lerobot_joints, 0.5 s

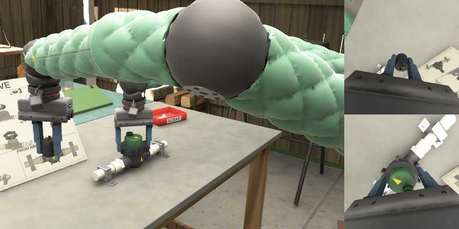R joints 107 -4 -107 73 -68 77 107, 778 299 69, 0 0 -100, 57 82 0, 80. L joints -31 121 24 92 116 -79 136, 749 615 167, 0 0 -100, 85 52 0, 30. Torso joints 531. Camera 38 1082 511, 58 -76 -30, -79 -61 3
{"right_j1.pos": 107.0, "right_j2.pos": -4.3, "right_j3.pos": -107.4, "right_j4.pos": 73.0, "right_j5.pos": -68.1, "right_j6.pos": 77.3, "right_j7.pos": 106.9, "right_grip.pos": 73, "left_j1.pos": -31.3, "left_j2.pos": 121.2, "left_j3.pos": 24.4, "left_j4.pos": 91.9, "left_j5.pos": 116.0, "left_j6.pos": -78.9, "left_j7.pos": 135.8, "left_grip.pos": 27, "t1.pos": 530.5}

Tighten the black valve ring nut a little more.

{"right_j1.pos": 108.2, "right_j2.pos": -4.8, "right_j3.pos": -109.2, "right_j4.pos": 72.9, "right_j5.pos": -66.2, "right_j6.pos": 76.1, "right_j7.pos": 126.2, "right_grip.pos": 60, "left_j1.pos": -31.3, "left_j2.pos": 121.2, "left_j3.pos": 24.4, "left_j4.pos": 91.9, "left_j5.pos": 116.0, "left_j6.pos": -78.9, "left_j7.pos": 135.8, "left_grip.pos": 15, "t1.pos": 530.6}
